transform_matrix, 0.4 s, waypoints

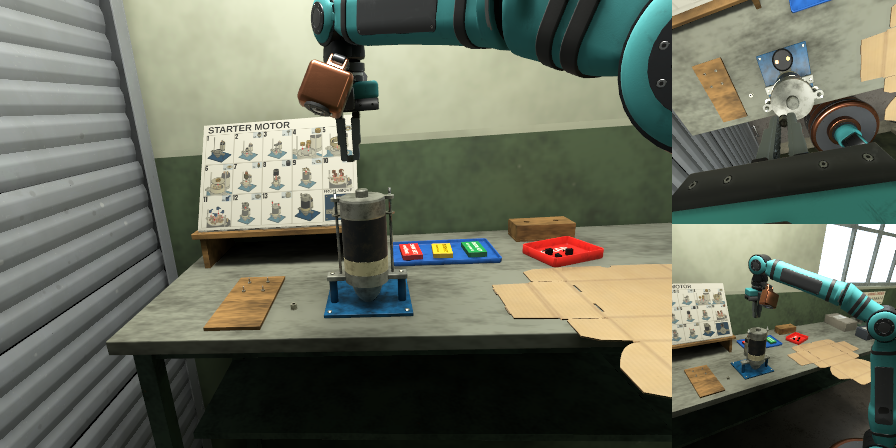R 734 53 304, 0 0 -100, -49 -87 0, 11. Camera 61 352 385, 90 -35 -28, -38 -92 -8
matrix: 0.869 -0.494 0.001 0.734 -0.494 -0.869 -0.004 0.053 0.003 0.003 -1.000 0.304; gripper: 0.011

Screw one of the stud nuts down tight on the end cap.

matrix: 0.984 -0.176 0.000 0.747 -0.176 -0.984 -0.004 0.081 0.001 0.004 -1.000 0.289; gripper: 0.000
